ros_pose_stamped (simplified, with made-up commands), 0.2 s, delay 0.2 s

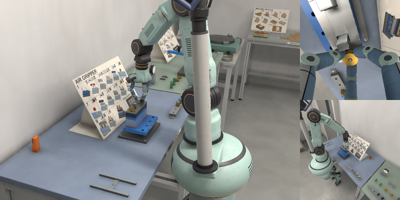R 283 -144 147, -1 1 -100, 66 -75 -1, 18, tips 0 -16 146, 16 6 146, -14 11 147. Base. Camera -218 1173 768, 30 -86 -41, -94 -34 3
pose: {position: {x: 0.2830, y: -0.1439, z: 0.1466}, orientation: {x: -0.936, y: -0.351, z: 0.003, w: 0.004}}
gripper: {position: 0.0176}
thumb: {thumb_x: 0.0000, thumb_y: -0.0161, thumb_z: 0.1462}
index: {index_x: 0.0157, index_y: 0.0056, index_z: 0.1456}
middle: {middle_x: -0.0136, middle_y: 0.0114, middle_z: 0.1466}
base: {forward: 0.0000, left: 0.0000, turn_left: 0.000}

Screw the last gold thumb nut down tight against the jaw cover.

pose: {position: {x: 0.2829, y: -0.1440, z: 0.1468}, orientation: {x: -0.938, y: -0.348, z: 0.003, w: 0.004}}
gripper: {position: 0.0028}
thumb: {thumb_x: 0.0000, thumb_y: -0.0036, thumb_z: 0.1402}
index: {index_x: -0.0021, index_y: 0.0031, index_z: 0.1370}
middle: {middle_x: 0.0002, middle_y: -0.0045, middle_z: 0.1366}
base: {forward: -0.0001, left: 0.0000, turn_left: 0.000}
